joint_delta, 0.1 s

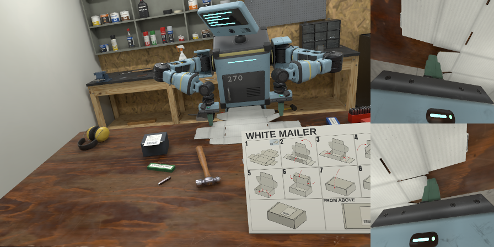R joints 119 45 -113 117 -92 73 -108, 420 -204 12, -1 -1 -100, -2 -100 1, 0. L joints 105 45 -90 118 -96 89 -107, 422 183 41, 1 1 -100, 0 -100 -1, 0. Torso joints 452. Base. Camera 1917 -20 633, -91 -20 -37, -16 98 -15

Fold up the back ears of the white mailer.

R497498501498501494497501 L517470516495524517522500 B500500500
